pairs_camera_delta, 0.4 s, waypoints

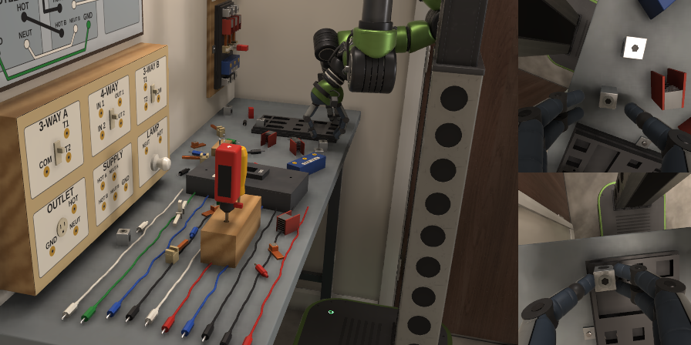R 239 -180 2025, 11 95 29, -26 31 -91, 20, tips 0 -18 145, 12 19 146, -12 19 146. L 189 -113 1855, -1 92 39, -100 2 -6, 47, tips 0 33 145, 12 -32 146, -12 -32 146. Base. Camera 1492, 4 -93 -38

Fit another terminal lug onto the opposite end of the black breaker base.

R: position x=-3 y=+2 z=+2 rotation rx=+0.4 ry=+0.1 rz=-0.3 grip=-15 thumb thumb_x=+0 thumb_y=+7 thumb_z=-2 index index_x=+0 index_y=-6 index_z=-2 middle middle_x=+0 middle_y=-6 middle_z=-2 | L: position x=+0 y=+0 z=+0 grip=-7 thumb thumb_x=+0 thumb_y=-5 thumb_z=-1 index index_x=+0 index_y=+4 index_z=-1 middle middle_x=+0 middle_y=+4 middle_z=-1 | base forward=+0 left=+0 turn_left=+0.0
